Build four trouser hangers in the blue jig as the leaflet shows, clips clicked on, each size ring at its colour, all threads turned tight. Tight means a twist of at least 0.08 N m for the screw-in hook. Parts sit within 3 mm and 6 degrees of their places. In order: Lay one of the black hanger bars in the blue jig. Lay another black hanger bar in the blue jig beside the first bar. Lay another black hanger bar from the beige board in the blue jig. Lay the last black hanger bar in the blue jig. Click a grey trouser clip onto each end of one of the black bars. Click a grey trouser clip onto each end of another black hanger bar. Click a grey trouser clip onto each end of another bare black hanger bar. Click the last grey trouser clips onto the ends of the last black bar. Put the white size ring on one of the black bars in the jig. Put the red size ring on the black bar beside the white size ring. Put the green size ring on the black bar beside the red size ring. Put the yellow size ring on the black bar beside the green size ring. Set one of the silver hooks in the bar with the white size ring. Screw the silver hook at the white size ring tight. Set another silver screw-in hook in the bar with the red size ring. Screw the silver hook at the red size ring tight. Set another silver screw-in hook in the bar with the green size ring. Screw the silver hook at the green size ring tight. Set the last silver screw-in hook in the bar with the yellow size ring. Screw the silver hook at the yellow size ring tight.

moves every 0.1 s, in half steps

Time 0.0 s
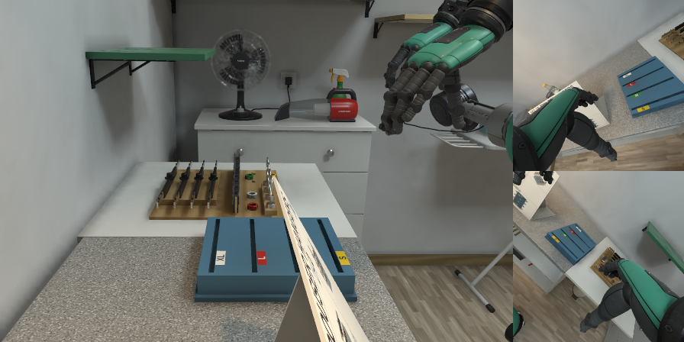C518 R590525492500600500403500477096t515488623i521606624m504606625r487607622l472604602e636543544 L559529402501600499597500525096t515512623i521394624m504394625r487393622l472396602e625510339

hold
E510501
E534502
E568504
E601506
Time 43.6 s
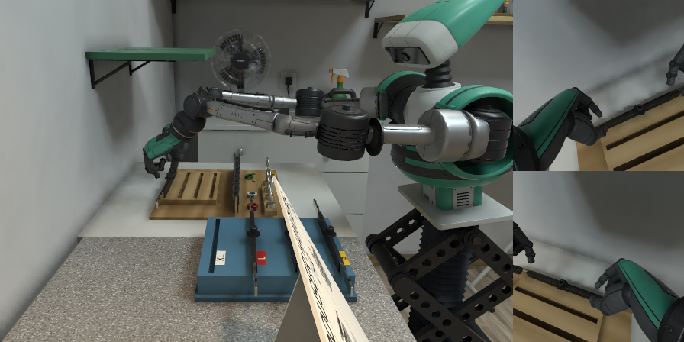C518 R441586554502588453400500497007t515531624i515562626m507543574r490540566l478539560e545553605 L441585510499596527600500503007t515469624i516437625m506456574r490460566l478461559e543545457

L498500500
R500498500
L500500502
hold
L500500500
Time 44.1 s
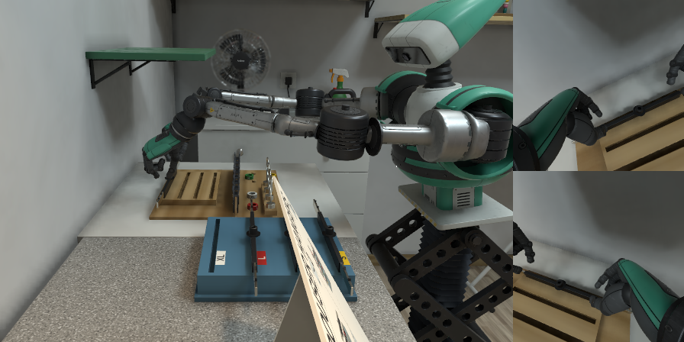C518 R441586555501588453400500497007t515531624i515562626m507543574r490540566l478539560e545553605 L441585510499596527600500503007t515469624i516437625m506456574r490460566l478461559e542545458

hold
hold
hold
hold
L500500498
hold
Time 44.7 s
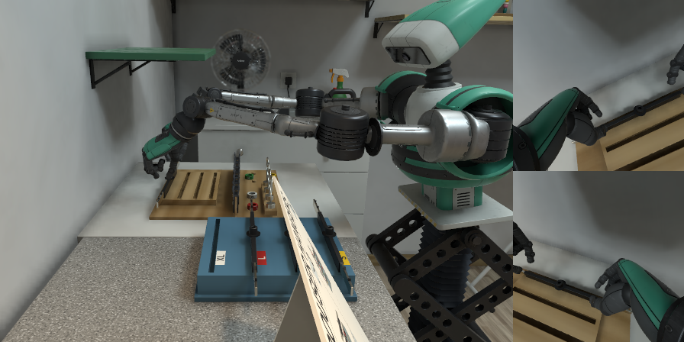C518 R441586554501588453400500497007t515531624i515562626m507543574r490540566l478539560e545553605 L441585510499596527600501503007t515469624i516437625m506456574r490460566l478461559e542545458

hold
L502498500
hold
R502502500 L502500500
R502514500500498500500 L502514500
R502528500t500503500i500496500 L504530501498500500500t500499500i500502500
R502540500500498498500t501505500i501494500 L504542501t500497500i500504500
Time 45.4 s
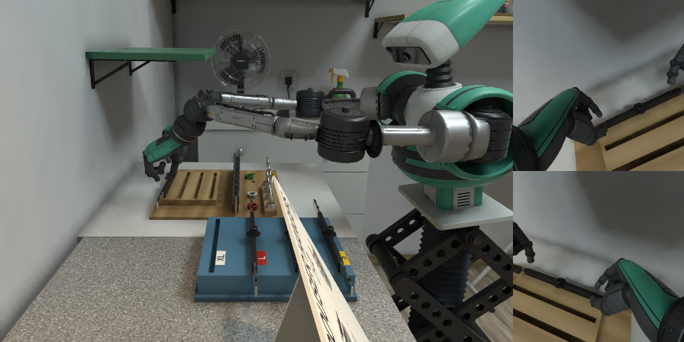C518 R441589554502588453400500496006t515531624i515562626m507543574r490540566l478539560e545555605 L442588510499596527600500503007t515469624i516438625m506456574r490460566l478461559e542547458

R502542500t500505500i501493500 L502542500i500504500
R500528500t500505500i501493500 L500530500i500504500
Rt500505500i501494500 Lt499497500i500504500
Rt500503499i501494498 Li501504500
Rt501511496i502487495m500500498r500500498l501501498 Lt500497501i501505500
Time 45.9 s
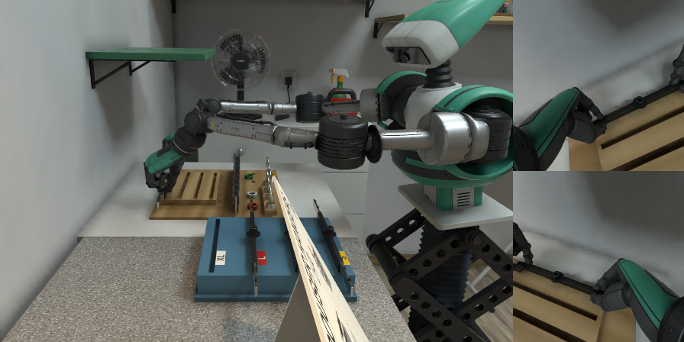C518 R441595555503589454400501496000t515536625i516555627m507543574r490540566l478539560e545557604 L442594510499596526600500503000t515465624i516443626m506456574r490460566l478461559e543549457

Rt502519492i503480491m500500497r500500497 Lt500499501i500501500
Rt503522491i504478490m500500497l501500497 Lt501494498i501507497m500500499r500500499
R502496498t502522491m500500497r500500497l501500497 L502498500t502486494i502515493m500500497r500500497l501500498
R502486498i500478490m500500497r500500497 L502488500t503479491i504520491
R502474500m500500497r500500497l500500498 L502474500t502481492m500500497r500500497l501499497
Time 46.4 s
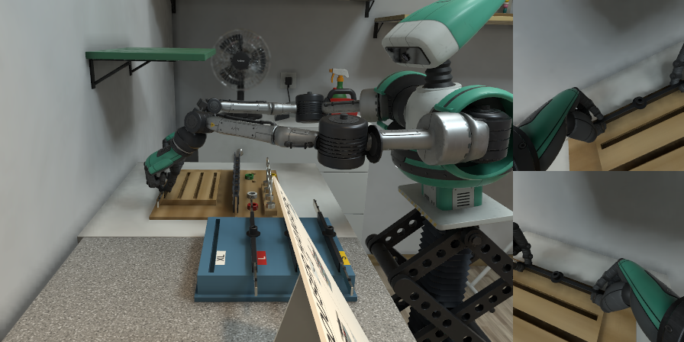C518 R441594554503589454400501496000t515537624i517554626m507543570r490540562l479539556e546557604 L442594510499596526600500503000t515463624i516446625m506456572r490460564l479461558e543549457

R502464500m500500497r500500497l500500498 L502464498m500500497r500500497
R503462494e499478504 L503460494m500500497r500500497l500500498
R511464472t503521492m500500497r500501497l500501498 L512464470m500500497r500500497l500500498e505480460
R523468443 L523468441m500500497r500500497l500500498
R534470417m500500497r500501498l500501498 L532470416
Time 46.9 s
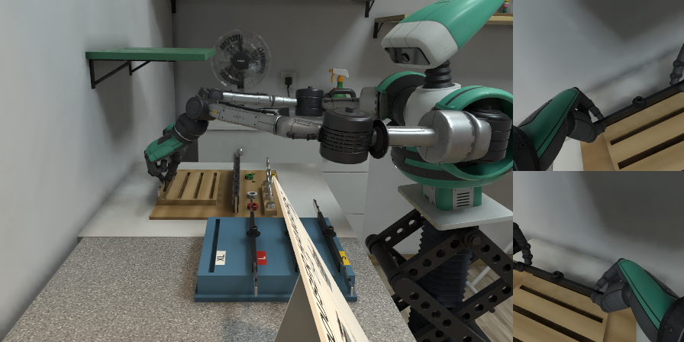C518 R443586549502588453400501496000t515537624i516554626m507543565r490541558l478540553e545552605 L444585504499597526600500503000t515463623i516446625m506456568r490460560l479460554e544545450

R539472408502500500500 L538474405502502498500m500500497r500499497l500499498
R540474404m500501498r500501498l500501499 L538476401
R538480403 L538482403m500500497l500499498e541496412
R538488403500500498500e489486474 L538488403e546496417
R538490401e488484467 L538492401502500498500m500499498r500499499e549500424
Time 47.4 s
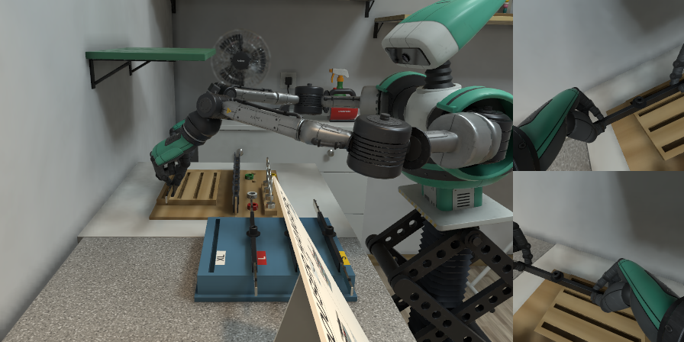C518 R452581527502589454400500496000t515537624i516554626m507544563r490542556l478541551e544550602 L452581483499596527600500503000t515463623i516446625m507456564r490459557l478459552e553544426

R540492402 L539496399e551504430
R540496402502500500500 L541498400
R540498402 L540500402r499498499
R540500402 L538500401
R538500403 L538500401500502498500
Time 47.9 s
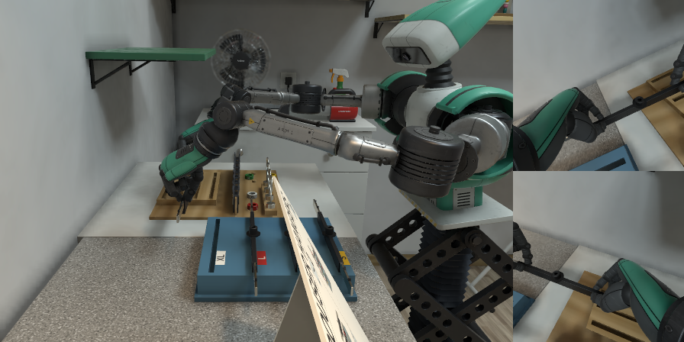C518 R463580502502589455400501497000t515537624i516554626m507544563r490542556l478541551e540547590 L462581457500596528600499503000t515463623i516446625m507455563r490457556l478458551e567546410

R538500403e489490439 L538500401
R538500403 L538502401502500498500
R538500401502500500500 L538504401e553500465
R540502402 L538504401e548494470
R540506404 L538506403
